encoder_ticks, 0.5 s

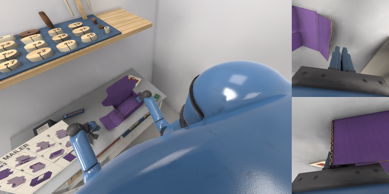R joints 10 -1 97 10 -65 -23, 543 -263 870, 53 6 -85, -19 98 -5, 15. L joints -1 -1 108 14 -96 16, 465 154 910, 18 -24 -95, -18 94 -28, 7. Torso joints 763. Base. Head -34 57. Camera 87 -39 1675, 45 -30 -84, -56 -83 0
2163,2037,3150,2158,1304,1781,15,2034,2035,3282,2206,957,2230,7,763,0,0,2048,1658,2700

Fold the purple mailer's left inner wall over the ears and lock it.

2164,2037,3146,2157,1313,1777,12,2027,2048,3235,2209,975,2228,4,763,0,0,2048,1658,2700
